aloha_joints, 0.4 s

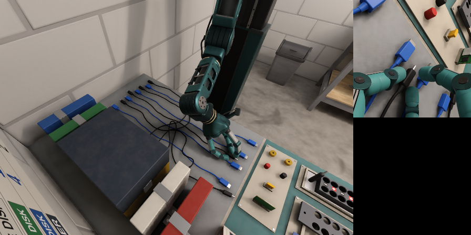R joints -13 12 67 35 -103 -22, 394 241 21, 12 75 -65, 91 18 38, 21, tips 0 -18 152, 16 9 152, -17 10 152. Torso joints 771. Base. Camera 740 236 542, -53 -36 -77, -59 81 3
[-0.230, 0.218, 1.172, 0.606, -1.803, -0.379, 0.14, 0.000, -0.018, 0.152, 0.016, 0.009, 0.152, -0.017, 0.010, 0.152, 0.771, 0.000, 0.000, 0.000]

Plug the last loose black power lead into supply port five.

[-0.232, 0.221, 1.157, 0.604, -1.793, -0.383, 0.10, 0.000, -0.014, 0.152, 0.012, 0.007, 0.152, -0.014, 0.008, 0.152, 0.771, 0.000, 0.000, 0.000]
